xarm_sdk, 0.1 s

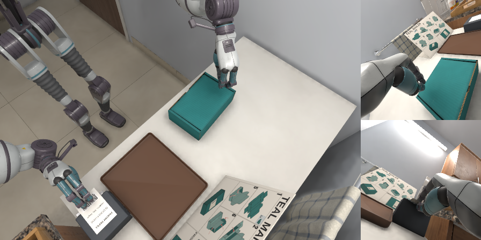R 615 -372 82, 92 -17 -35, 34 -6 94, 0, tips 22 49 153, 30 66 154, 5 66 155. L 769 203 143, 13 -11 -98, -75 64 -17, 0, tips 21 -49 153, 30 -64 154, 6 -63 154. Base. Camera 914 -289 820, -25 37 -89, 83 55 0
right.set_servo_cartesian([615.0, -372.1, 81.7, 110.2, 0.3, 79.8])
right.set_gripper_position(0)
right.move_thumb(21.7, 49.1, 152.9)
right.move_index(30.1, 66.2, 154.3)
right.move_middle(5.2, 66.2, 155.1)
left.set_servo_cartesian([769.2, 203.3, 143.1, -169.9, 0.1, -130.4])
left.set_gripper_position(0)
left.move_thumb(20.9, -49.4, 152.9)
left.move_index(29.8, -64.3, 154.4)
left.move_middle(6.1, -63.1, 153.8)
base.move(0.0, 0.0, 0.0)

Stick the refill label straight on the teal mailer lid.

right.set_servo_cartesian([604.8, -369.9, 92.1, 110.3, 0.2, 79.8])
right.move_thumb(22.8, 60.0, 149.2)
right.move_index(29.8, 61.0, 152.5)
right.move_middle(6.0, 60.5, 152.3)
left.set_servo_cartesian([769.3, 203.3, 143.4, -169.9, 0.1, -130.4])
left.move_thumb(21.8, -51.2, 152.3)
left.move_index(30.3, -62.4, 154.3)
left.move_middle(5.9, -62.7, 153.0)
